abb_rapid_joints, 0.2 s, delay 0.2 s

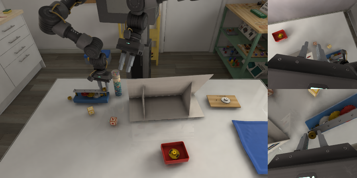R joints 82 5 -123 99 -58 -13 5, 418 -70 90, 0 0 -100, -3 -100 0, 34. L joints 104 25 -106 125 -70 -31 -8, 541 124 344, 56 -16 -81, -28 -96 0, 29. Torso joints 825. Base. Camera 1126 356 758, -72 -24 -65, -27 96 -5
T_ROB_R: MoveAbsJ [82.0,4.9,-122.6,99.2,-58.0,-12.7,4.8], vmax, fine, tool0;
T_ROB_R: g_MoveTo 34.1;
T_ROB_L: MoveAbsJ [103.9,25.0,-105.7,125.0,-69.9,-30.6,-8.2], vmax, fine, tool0;
T_ROB_L: g_MoveTo 29.2;
Set_torso [825.0];
Set_base [0.0,0.0,0.0];

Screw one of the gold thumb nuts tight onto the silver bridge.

T_ROB_R: MoveAbsJ [81.7,5.1,-122.1,99.0,-58.5,-12.9,7.5], vmax, fine, tool0;
T_ROB_R: g_MoveTo 21.1;
